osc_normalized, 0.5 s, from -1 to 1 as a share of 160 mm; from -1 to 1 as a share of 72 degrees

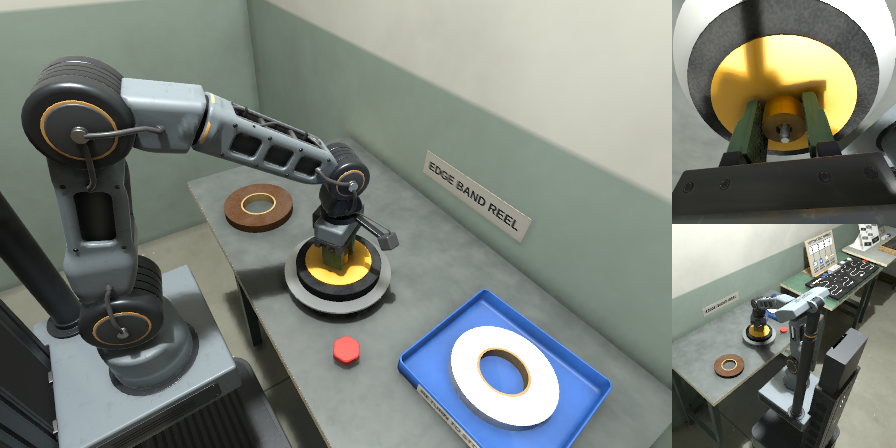R 420 -77 900, 0 0 -100, -87 -50 0, 35. Base. Camera 136 -482 1421, 42 62 -67, 84 -55 2

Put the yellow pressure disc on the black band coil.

[0.000, 0.000, -0.008, 0.000, 0.000, 0.000, -0.20, 0.000, 0.000, 0.000]
